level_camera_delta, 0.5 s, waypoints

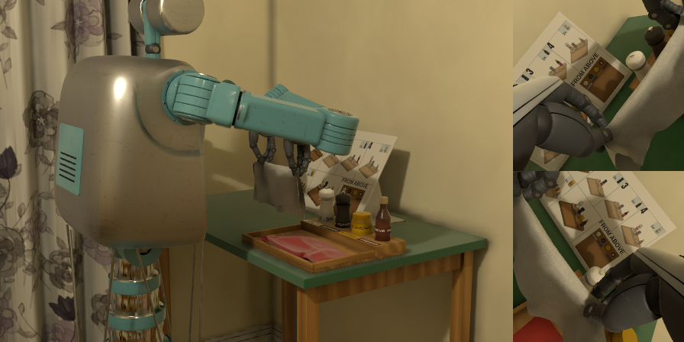R 106 316 1800, -1 100 0, 66 1 76, 0, tips 17 44 123, 21 58 124, 3 49 126. L 11 313 1962, 0 100 0, -97 0 -23, 0, tips 19 -49 122, 21 -63 124, 4 -44 124. Base. Camera 1294, 0 17 98, 100 1 0

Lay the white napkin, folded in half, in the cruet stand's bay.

R637512368500500500500t500511495i500494498m502494497 L638514370500500500500t497492496i499505499m500503498 B500500500
